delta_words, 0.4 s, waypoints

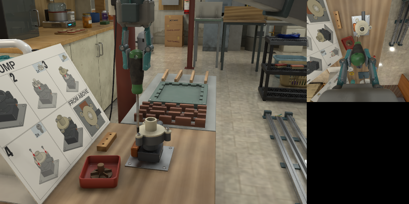R -38 142 635, 0 100 0, 97 1 -24, 32. Base. Camera 407, 0 35 94, 100 0 0

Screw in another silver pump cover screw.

R right 1 down 3 ccw 51 close 32 B500500500
